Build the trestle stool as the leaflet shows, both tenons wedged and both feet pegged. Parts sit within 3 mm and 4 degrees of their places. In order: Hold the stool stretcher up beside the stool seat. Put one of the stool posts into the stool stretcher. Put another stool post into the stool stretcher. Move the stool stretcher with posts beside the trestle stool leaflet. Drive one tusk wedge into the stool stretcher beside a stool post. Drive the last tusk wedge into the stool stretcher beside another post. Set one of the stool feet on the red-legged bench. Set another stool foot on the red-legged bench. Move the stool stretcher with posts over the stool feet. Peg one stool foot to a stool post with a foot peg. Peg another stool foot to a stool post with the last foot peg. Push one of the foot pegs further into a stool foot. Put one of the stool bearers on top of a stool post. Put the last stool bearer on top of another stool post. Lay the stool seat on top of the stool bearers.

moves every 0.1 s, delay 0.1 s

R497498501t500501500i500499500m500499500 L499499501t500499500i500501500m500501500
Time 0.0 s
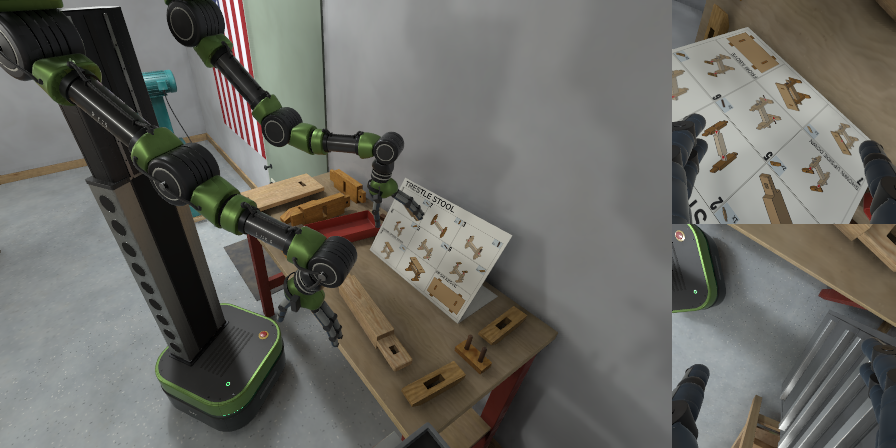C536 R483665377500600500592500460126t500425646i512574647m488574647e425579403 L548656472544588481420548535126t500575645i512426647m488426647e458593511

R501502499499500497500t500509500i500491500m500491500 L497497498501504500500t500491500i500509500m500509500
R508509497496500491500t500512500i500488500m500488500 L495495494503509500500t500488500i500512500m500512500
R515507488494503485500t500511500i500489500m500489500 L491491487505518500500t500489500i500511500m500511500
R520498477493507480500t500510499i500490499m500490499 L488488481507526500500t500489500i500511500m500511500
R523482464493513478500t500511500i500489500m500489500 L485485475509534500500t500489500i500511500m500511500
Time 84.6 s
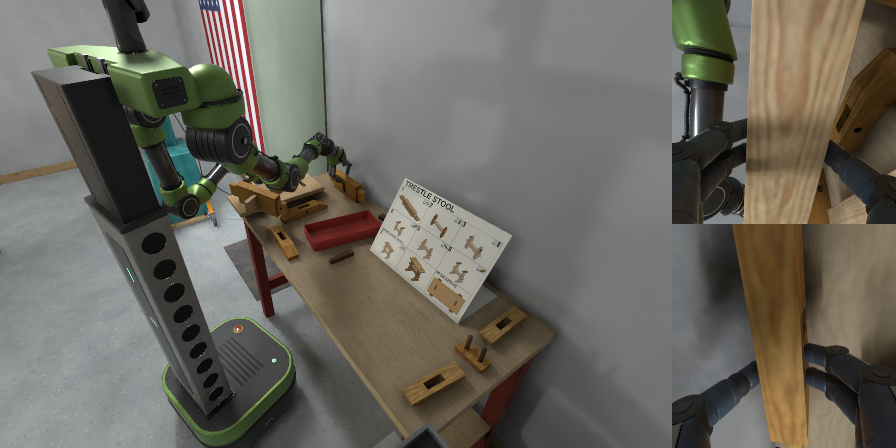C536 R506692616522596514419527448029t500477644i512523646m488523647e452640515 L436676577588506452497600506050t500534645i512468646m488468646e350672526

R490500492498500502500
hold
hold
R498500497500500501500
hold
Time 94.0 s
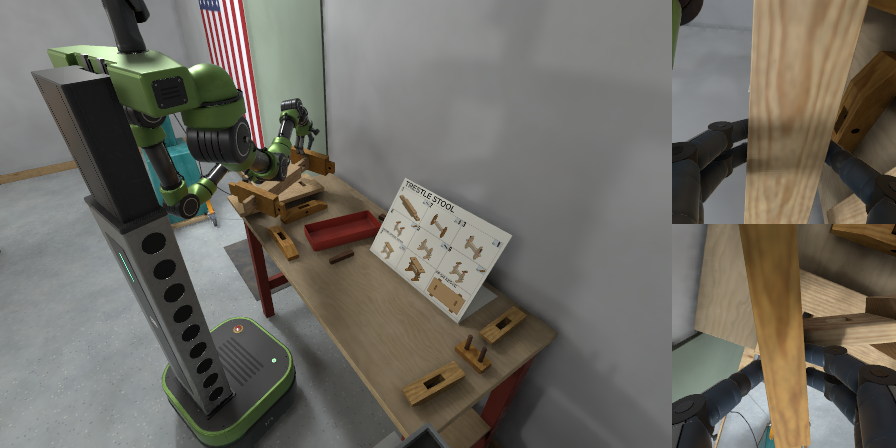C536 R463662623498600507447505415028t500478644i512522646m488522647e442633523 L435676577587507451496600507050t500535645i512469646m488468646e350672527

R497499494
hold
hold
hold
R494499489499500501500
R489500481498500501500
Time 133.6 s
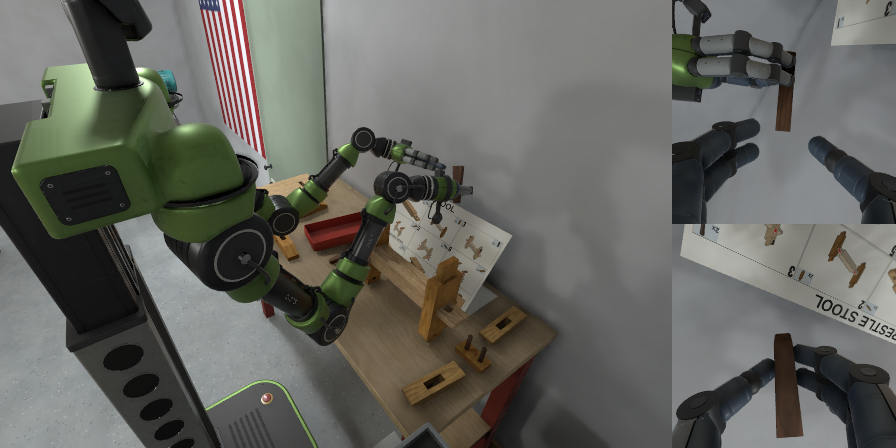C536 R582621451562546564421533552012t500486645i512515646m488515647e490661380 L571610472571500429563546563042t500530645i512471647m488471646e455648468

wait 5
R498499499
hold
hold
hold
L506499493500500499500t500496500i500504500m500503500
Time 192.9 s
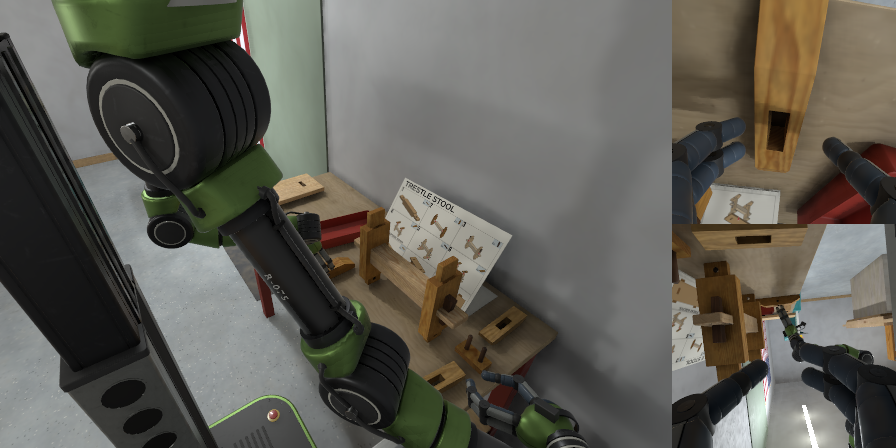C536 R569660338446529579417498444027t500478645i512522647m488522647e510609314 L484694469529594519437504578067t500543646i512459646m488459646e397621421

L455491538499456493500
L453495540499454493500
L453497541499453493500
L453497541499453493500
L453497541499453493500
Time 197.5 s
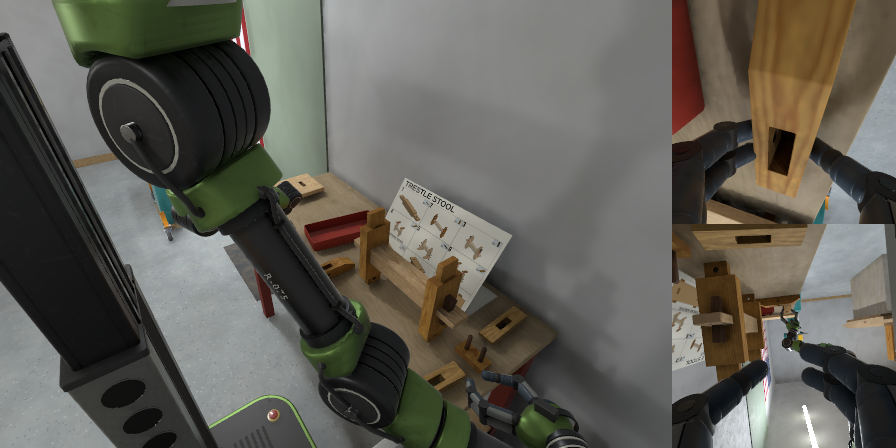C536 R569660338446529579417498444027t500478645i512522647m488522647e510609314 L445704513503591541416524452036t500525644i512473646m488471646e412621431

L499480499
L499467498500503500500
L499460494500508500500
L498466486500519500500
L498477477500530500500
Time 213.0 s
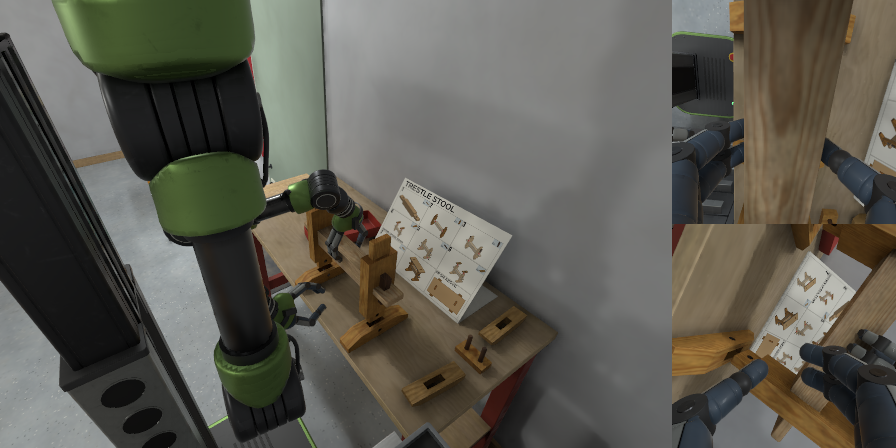C536 R486679414570530565473426562027t500478645i512522647m488522647e474620314 L508661439499600500584501555050t500533645i512466647m488466647e409622424

R484510539483458486500
R485511537484459486500
R486510534485460486500
R488510531486463486500
R490508526488469488500
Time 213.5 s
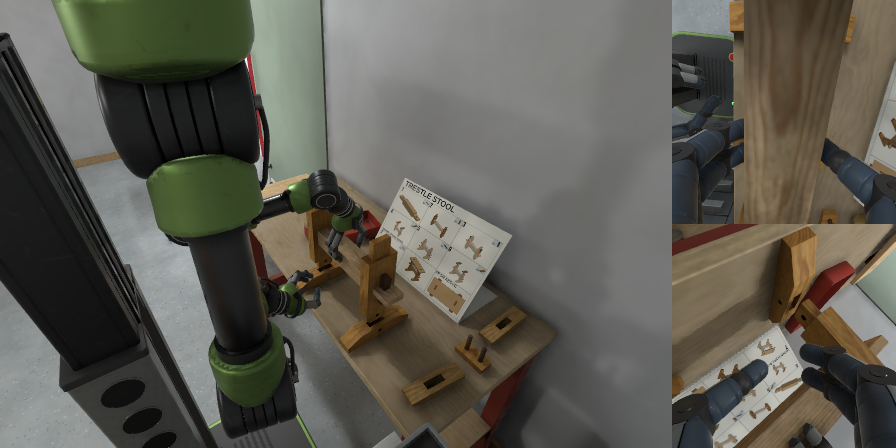C536 R481683429536538585434446552027t500478645i512522647m488522647e472620314 L508661439499600500584501555050t500533645i512466647m488466647e409622424

R492506519491477491500
R495503512495485495500
hold
R498500502499497499500
hold
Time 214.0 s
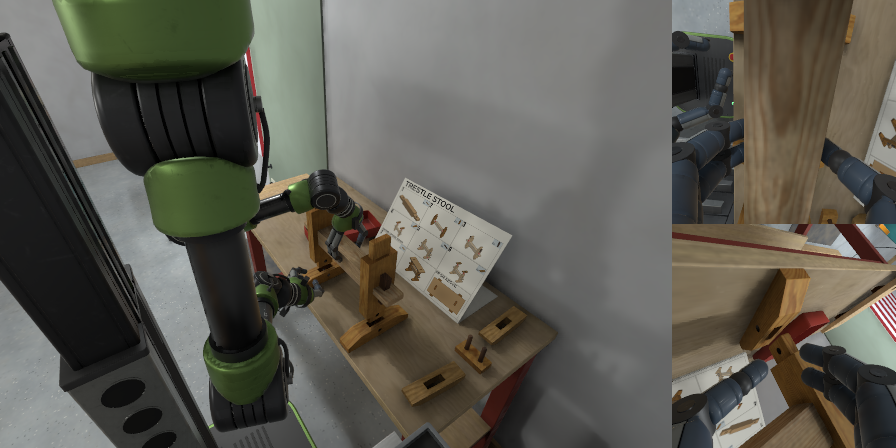C536 R478686437513545588415460533027t500478645i512522647m488522647e470620315 L508661439499600500584501555050t500533645i512466647m488466647e409622424

hold
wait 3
R499500498 L500496498
hold
hold
R499500498
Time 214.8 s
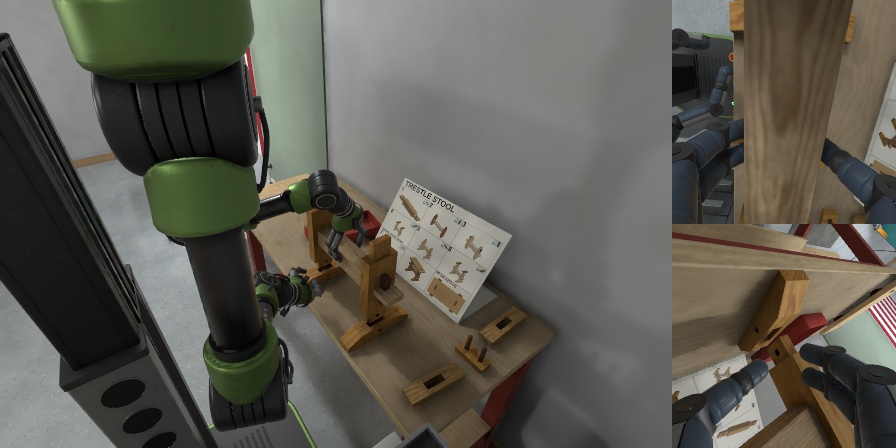C536 R478686437513546588415460533027t500478645i512522647m488522647e470620315 L508661439499600500584501555050t500533645i512466647m488466647e409622424

hold
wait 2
L499500500499500500500
L499503500
L499505500
L499504500
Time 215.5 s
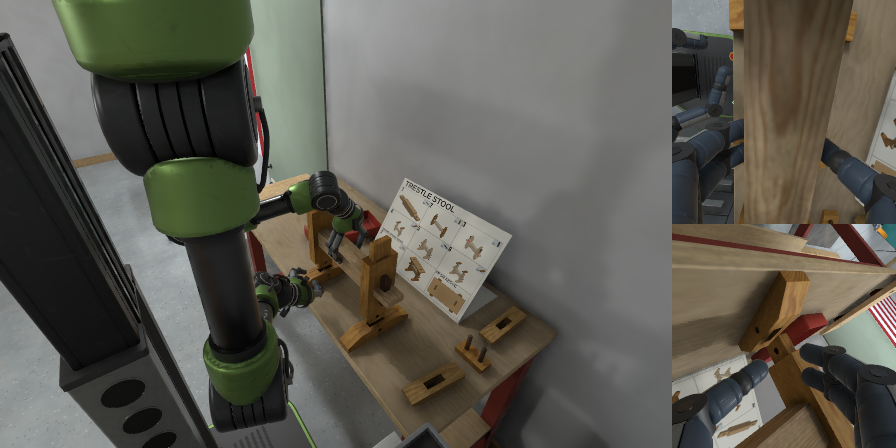C536 R478686437513546588415460533027t500478645i512522647m488522647e470620315 L508662439499600499584501555050t500533645i512466647m488466647e409622424

L499504499
L499504499
L499504499
L499504499
hold
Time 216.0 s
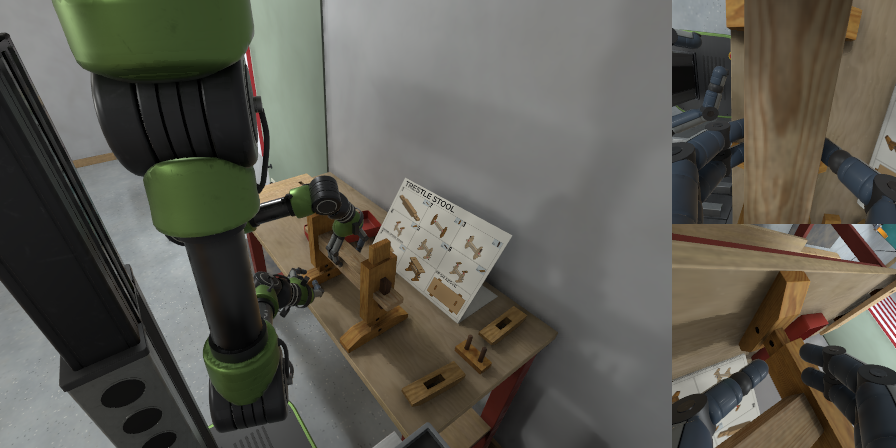C536 R478686437513546588415460533027t500478645i512522647m488522647e470620315 L508666439499600499584501555050t500533645i512466647m488466647e408622424

hold
hold
hold
L499501499
L499507499
L499511499i500525493
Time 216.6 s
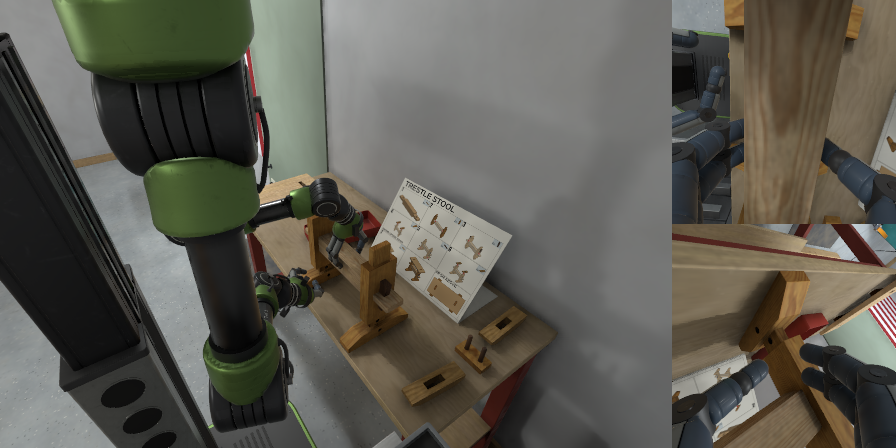C536 R478686437513546588415460533027t500478645i512522647m488522647e470620315 L508667439499600499584501555050t500533645i512466647m488466647e408622424

L499512499
L499512499
L499511499
hold
hold
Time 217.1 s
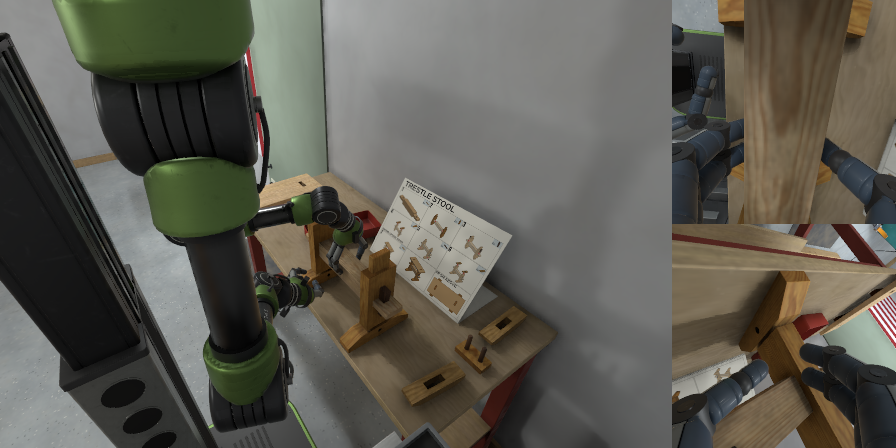C536 R478686437513546588415460533027t500478645i512522647m488522647e470620315 L508673439499600499584501555050t500533645i512466647m488466647e408622424

L498500500
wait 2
L499498499
L499497499
L499496499
hold
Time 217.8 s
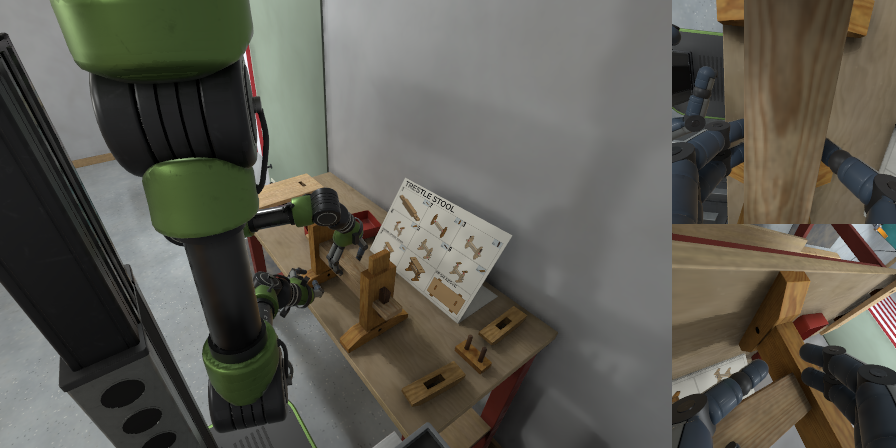C536 R478686437513546588415460533027t500478645i512522647m488522647e470620315 L508674439499600499584501555050t500533645i512466646m488466647e408622424

hold
R499499499
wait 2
L499500499t500485497i500513498m500513498
Lt500500499i500501500m500501500
Lt500502500i500499500m500499500
Lt500502500i500497500m500497500
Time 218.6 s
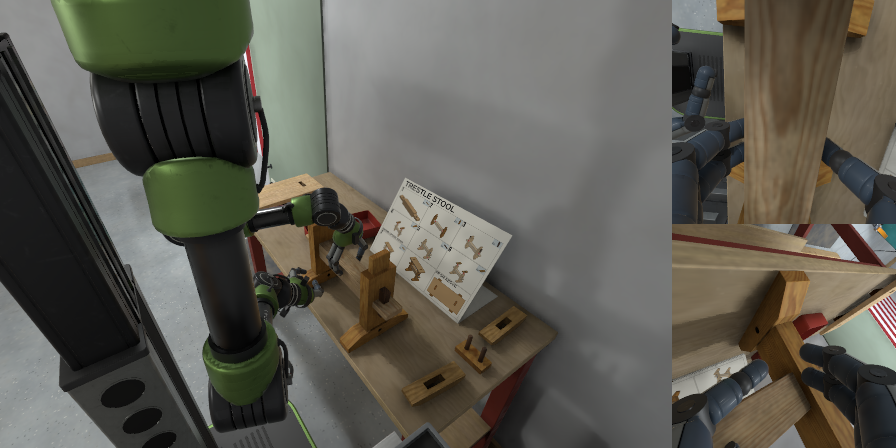C536 R478686437513546588415460533027t500478645i512522647m488522647e470620315 L508674439499600499584501555053t500535645i512465647m488465647e408622424

L499500500t500503500i500496500m500496500
Lt500506500i500493500m500493500
Lt500507501i500495500m500495500
Lt500505501
hold
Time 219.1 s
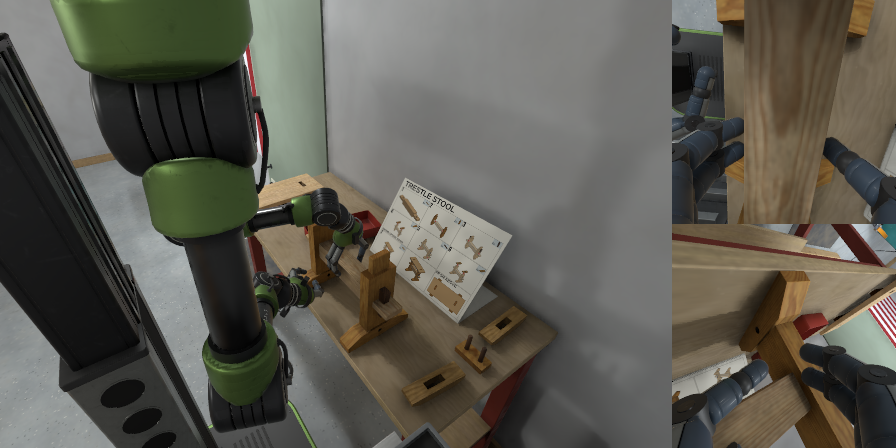C536 R478686437513546588415460533027t500478645i512522647m488522647e470620315 L508674439499600499584501555067t500543646i512459647m488459647e408622424

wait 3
R505494491500503502500t500496500i500503500m500503500 L500487499t500492500i500508500m500508500
R511487480500506505500 L499473499t500488500i500512500m500512500
R520479466501511508500 L497456496t500488500i500512500m500512500
R527472454501514511500 L490448490499501500500t500492500
R533466445501518515500 L476447476498502500500t500490497i500507498m500507498
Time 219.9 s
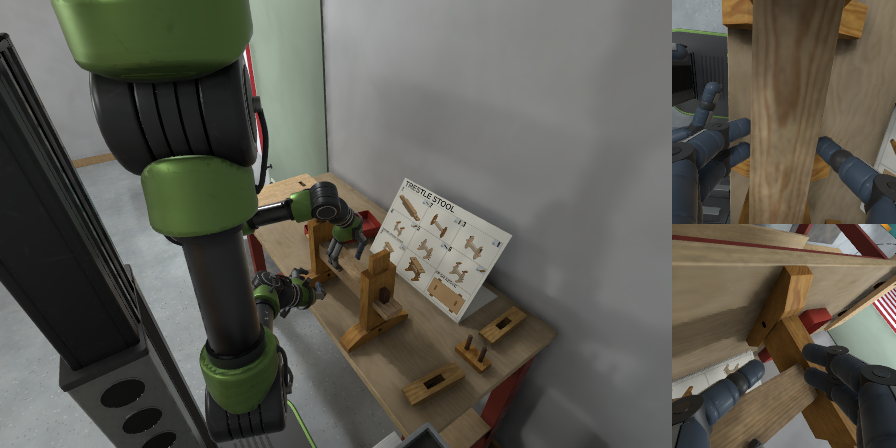C536 R481683432516546587418456538033t500474645i512524647m488524647e470619310 L508667439499600499584501555052t500535646i512466647m488466647e408622424

R536463440501520518500 L461453461496503500500t500477492i500518495m500518495
R538461439501523522500 L452459453495504500500t500497500i500503500m500504500
R540460439501526526500 L450463451495504501500t500496500i500504500m500505500
R540460444501528530500 L457470459496503501500t500509504i500495502m500495502
R539460450502529532500 L466477468497502501500i500497501
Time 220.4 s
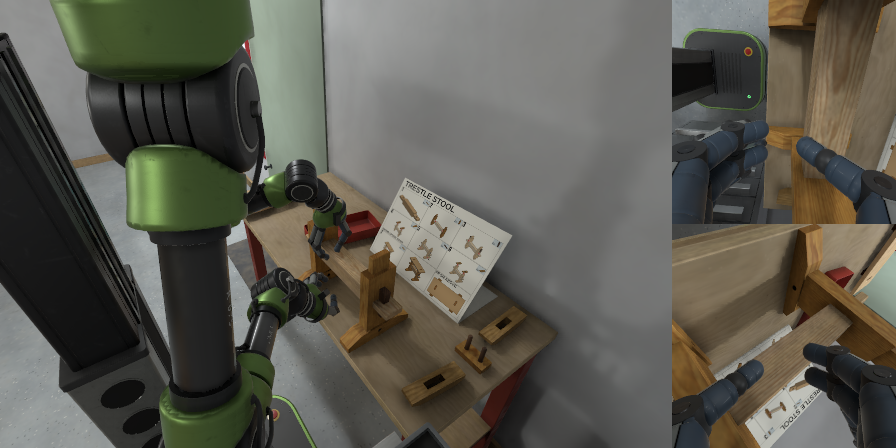C536 R497668406528551581450436558034t500474645i512525647m488525647e459610286 L493648424500600494586503551026t500521644i512478645m488478646e396621425

R537461460504529533500 L478487481
R536462469506529533500 L489493490
R540462478509530532500
R545463485511532530500
R552464490512533528500 L500500500
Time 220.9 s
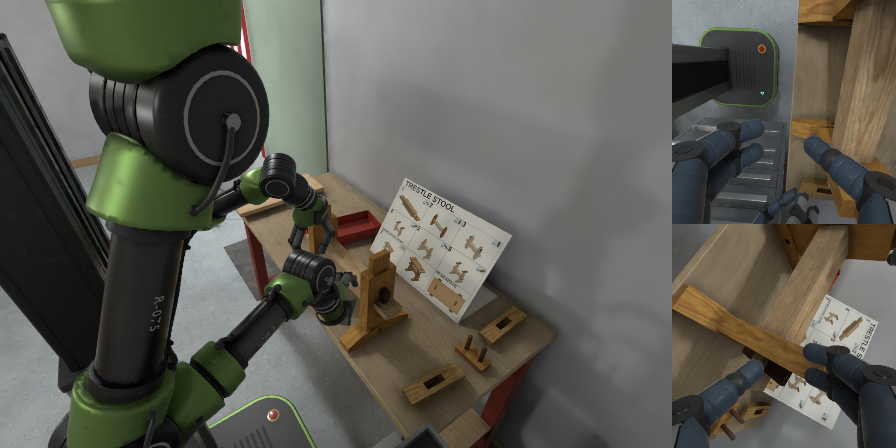C536 R511653391534559573508421561034t500474645i512525647m488525647e436610299 L485643418499600492586505550034t500526645i512475646m488476646e392620426

R558465494513535525500
R563467499514536523500
R567470503516537521500
R569475507518537519500
R570479510520536518500
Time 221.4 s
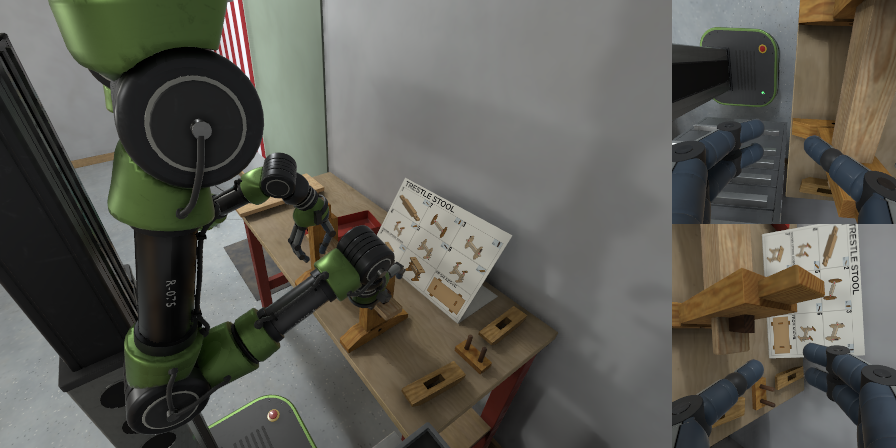C536 R533641389547559566553422532034t500474645i512525647m488525647e443617318 L485643418499600492586505550034t500526645i512475646m488476646e393620426

R568484514522535516500
R564488517524535516500
R558494520527534515500
R551500522529532514500
R542505524531531513500
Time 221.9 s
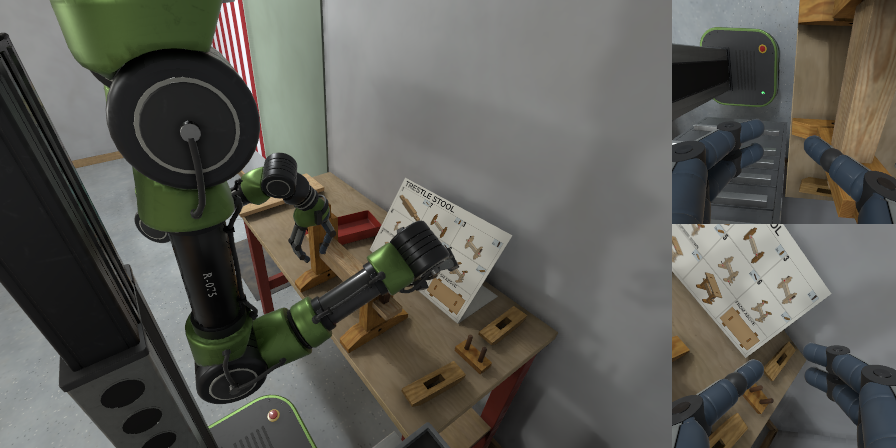C536 R562635394566551555573437472034t500474645i512525647m488525647e462621329 L486643418499600492586505550034t500526645i512475646m488476646e393620426

R533508526533529512500
R523508528536527509500
R514507529537525505500
R505502529537523501500
R498496527535521497500
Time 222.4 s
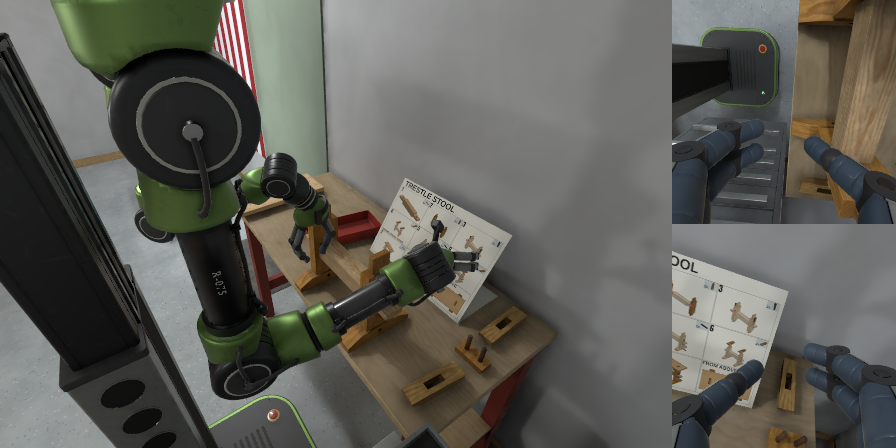C536 R575637405580536548559471425034t500474645i512525647m488525647e462621329 L486643418499600492586505550034t500526645i512475646m488476646e392620426

R494494522529517495500
R493494516522513495500
R494496509513508496500
hold
hold
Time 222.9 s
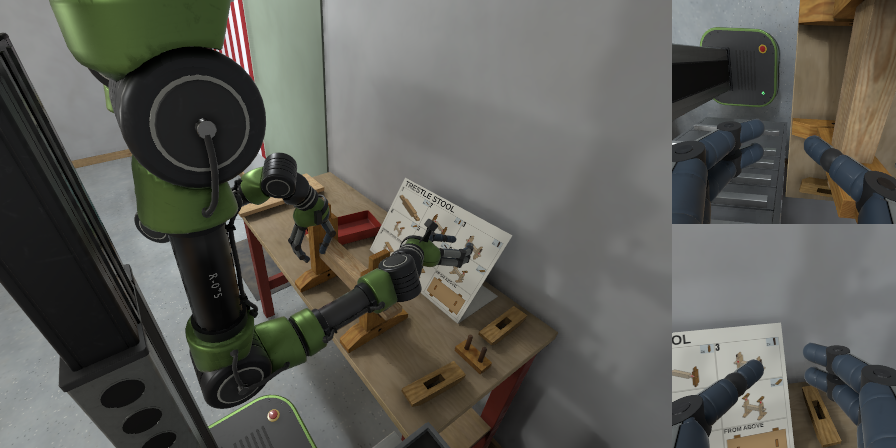C536 R574635413590517541542495409034t500474645i512525647m488525647e460621326 L485643418499600492586505550034t500526645i512475646m488476646e393620426

hold
hold
hold
B500501495
B499506483
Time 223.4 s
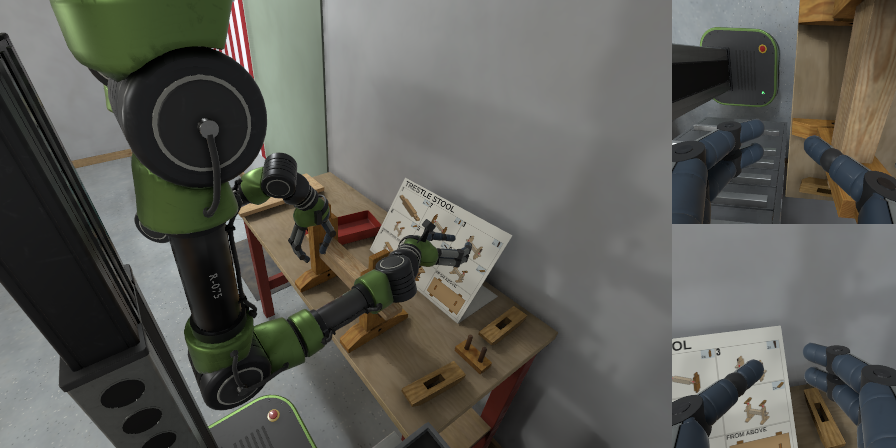C536 R574635413590515540541496409034t500474645i512525647m488525647e460621326 L486643418499600492587505550034t500526645i512475646m488476646e393620426

B498512466
B498517450
B498520440
B497521436
B497520438
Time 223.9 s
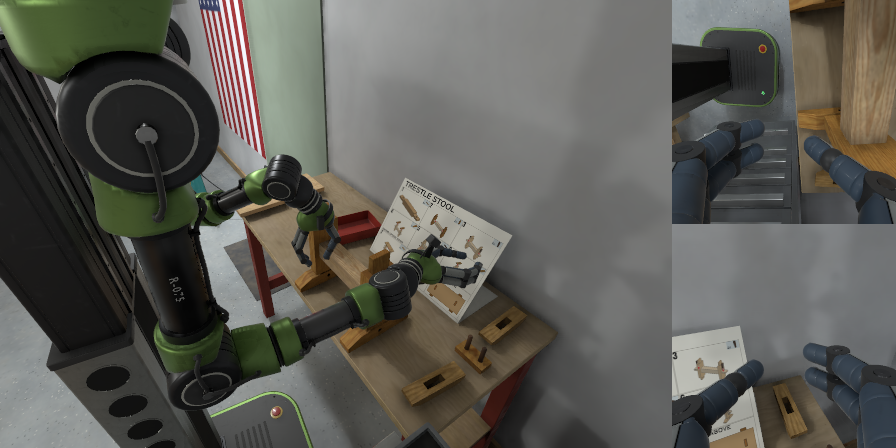C536 R575635393596515524525496403034t500474645i512525647m488525647e449621326 L488643412497600492594505535034t500526645i512475646m488476646e397620435

B498517446
B499513460
B499507478
hold
hold
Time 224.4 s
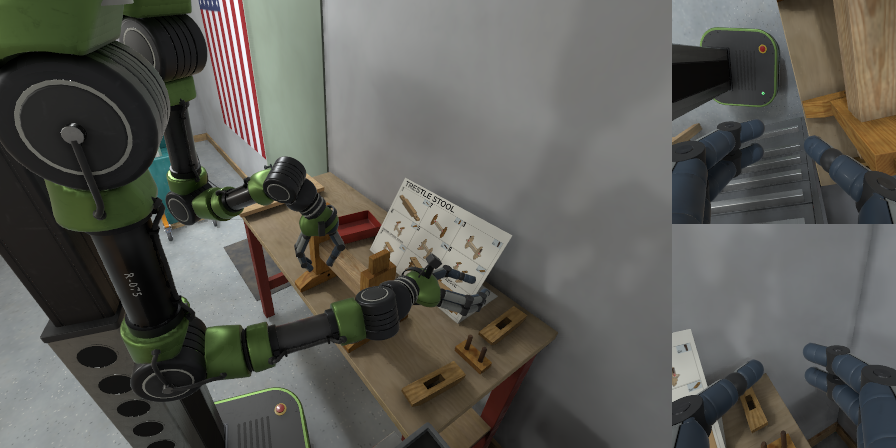C536 R572635376598515510511496401034t500474645i512525647m488525647e437621328 L490643408496600493598505521034t500526645i512475646m488476646e404620444

hold
hold
hold
hold
R499500500 L499501500
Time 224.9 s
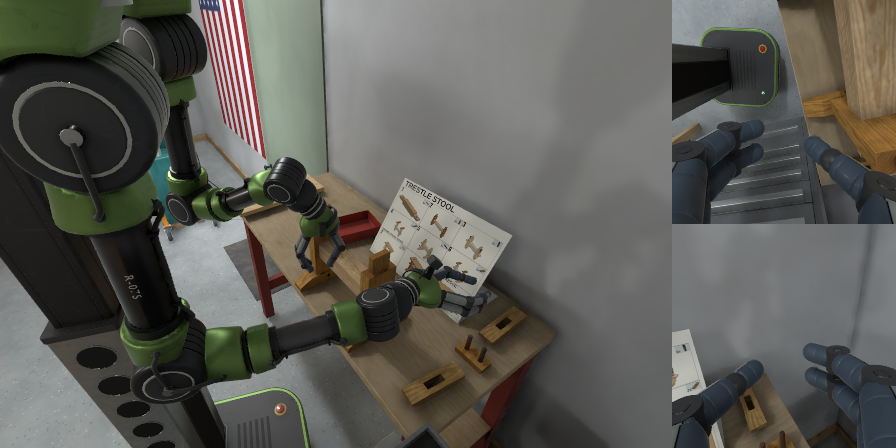C536 R573635375598515510511496401034t500474645i512525647m488525647e437621328 L490643407496600493598505521034t500526645i512475646m488476646e404620444

R499504500e500505500 L499504500e500505500
R499510499e500511500 L499510499e500511500
R499517499e500518500 L499517500e500518500
R499523500e500523500 L499523500e500523500
R499530500e500526500 L499530500e498526501
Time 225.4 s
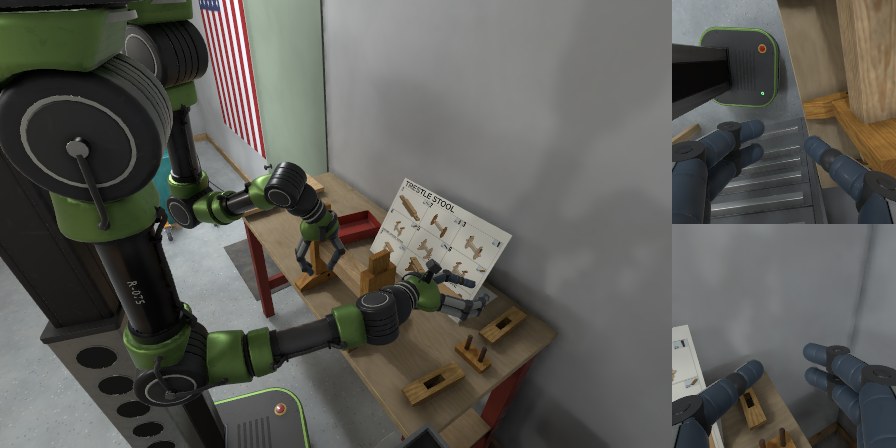C536 R573639375598515510511496401034t500474645i512525647m488525647e437626328 L490648407496600493598505521034t500526645i512475646m488476646e404625444

R499532500e500528500 L499533500e498527501
R499531500e500528500 L499531500e498528501
R499529500e500528500 L499529500e499528500
R499528500e500528500 L499528500e500528500
R498528500e500528500 L499528500e500528500
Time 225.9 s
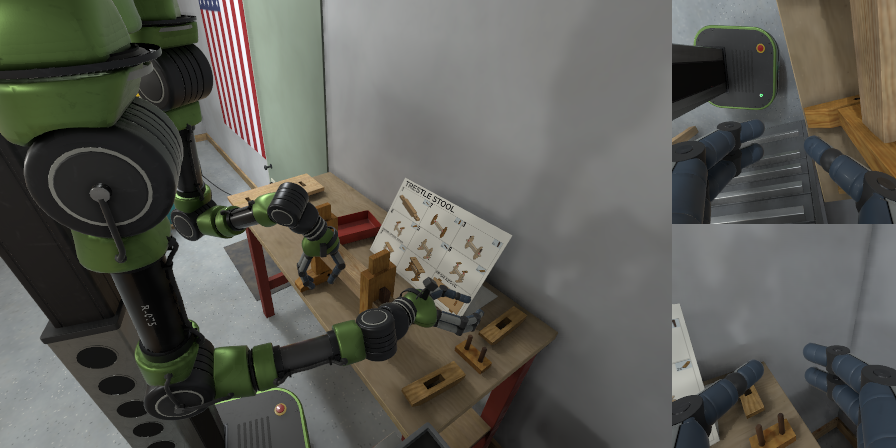C536 R573652375598515510511496401034t500474645i512525647m488525647e437636328 L490660407496600493598505521034t500526645i512475646m488476646e403636444

R498527500e500528500 L499527500e500528500
R498528500e500528500 L499528499e500528500
R499527500e500528500 L499527499e500528500
R499526499e500528500 L499526499e500528500
R499526499e500528500 L499527500e500528500
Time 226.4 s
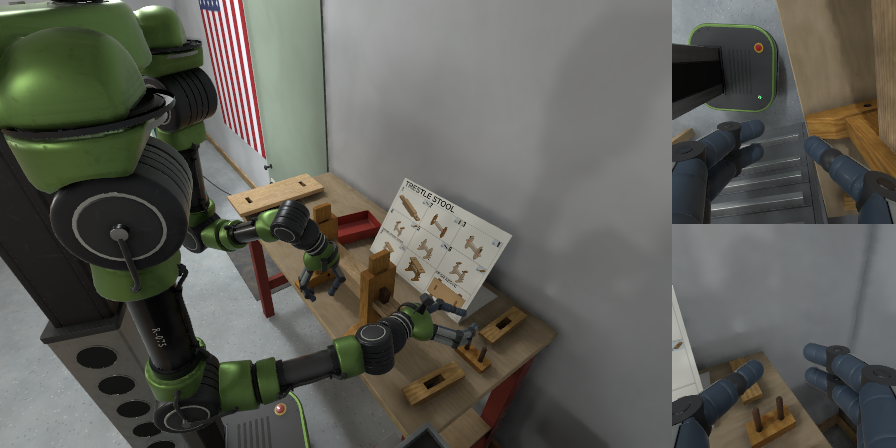C536 R572663376598515510511496401034t500474645i512525647m488525647e437647328 L490671407496600493598505521034t500526645i512475646m488476646e403647444

R499527499e500528500 L499527500e500528500
R499528500e500528500 L499528500e500528500
R499527500e500528500 L499528500e500528500
R499526500e500528500 L499527500e500528500
R499526500e500528500 L499527500e500528500
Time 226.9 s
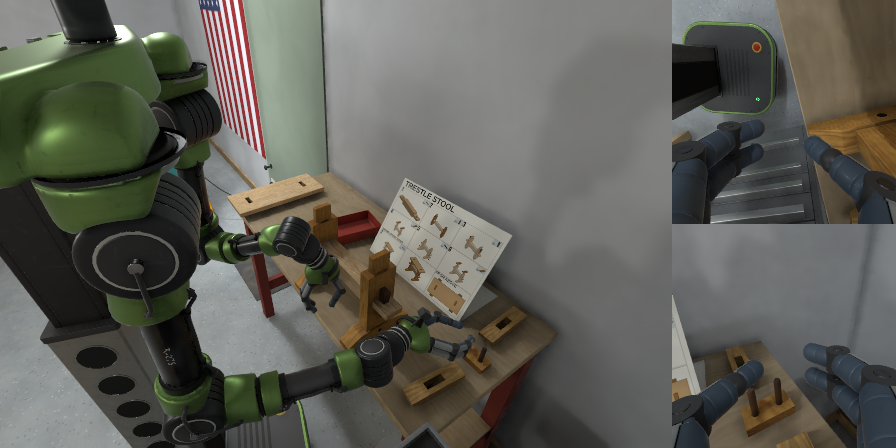C536 R573673375598515510511496401034t500474645i512525647m488525647e437656328 L490681407496600493598505521034t500526645i512475646m488476646e403655444

R499527500e500528500 L499527500e500528500
R499527500e500528500 L499527500e500528500
R499526500e500528500 L499526500e500528500
R499523500e500528500 L499523500e502528499
R499517500e500525500 L499518500e503525499
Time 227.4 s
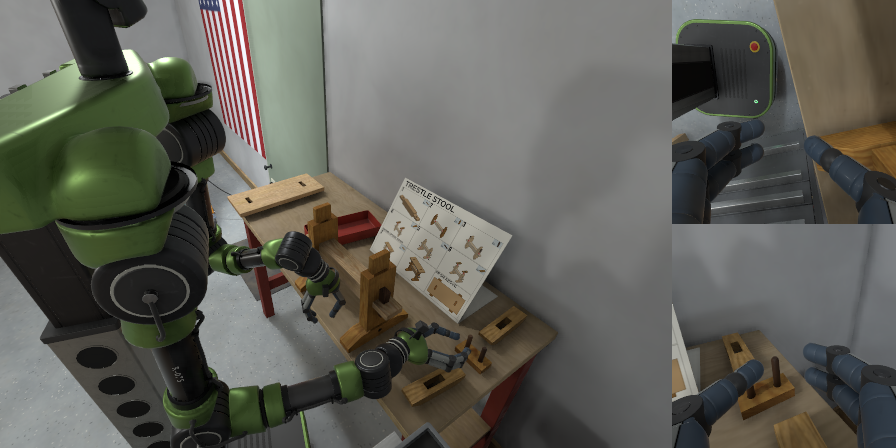C536 R573684375598515510511496401034t500474645i512525647m488525647e437669328 L490693407496600493598505521034t500526645i512475646m488476646e403669444

R499511500e500517500 Le502517499
hold
hold
hold
R488503498
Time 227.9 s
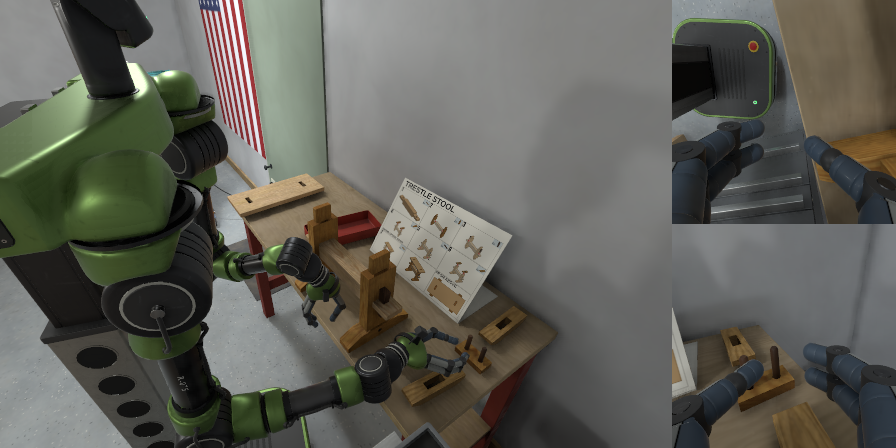C536 R573687376598515510511496401034t500474645i512525647m488525647e437674328 L490696407496600493598505521034t500526645i512475646m488476646e404673444

R479506497501500499500
R474512499502500499500
R478515505504501499500
R493517520
R508518535
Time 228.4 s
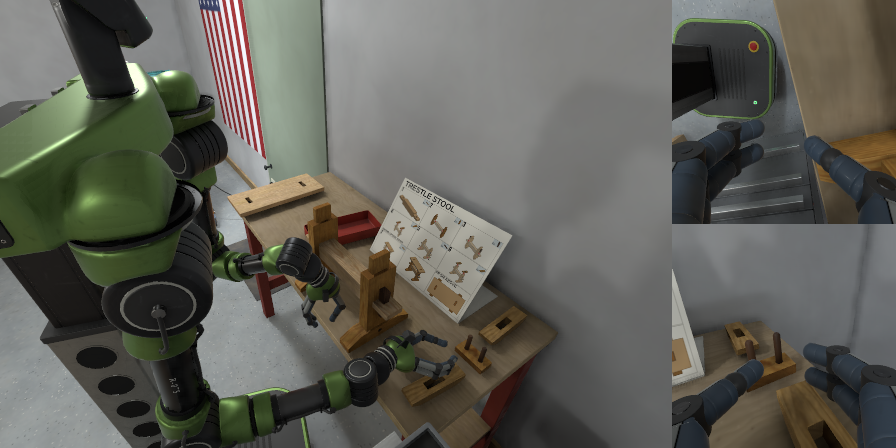C536 R566691377599514510510499401034t500474645i512525647m488525647e432673326 L490696407496600493598505521034t500526645i512475646m488476646e404673444

R515515540501501500500
R514512536
R508508524
hold
L498500499
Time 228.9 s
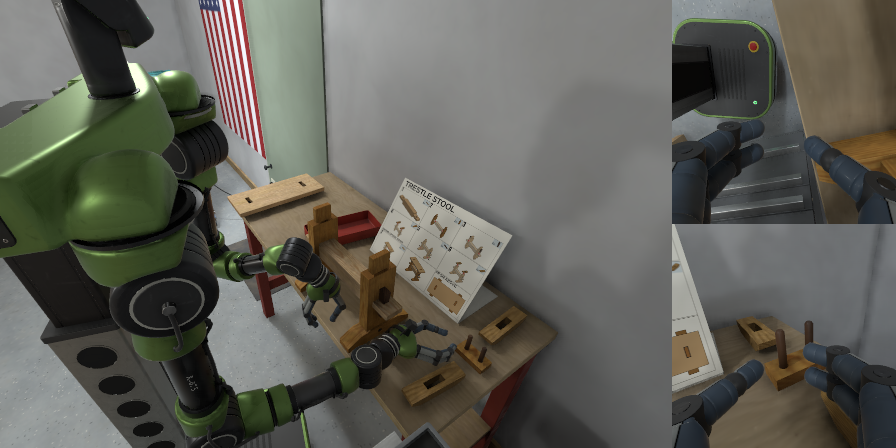C536 R571696389599514509509500400034t500474645i512525647m488525647e440674328 L490696408496600493598505521034t500526645i512475646m488476646e404673444

hold
hold
hold
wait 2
R510500501i500499500m500499500
R522501502t500507498i500493498m500494498
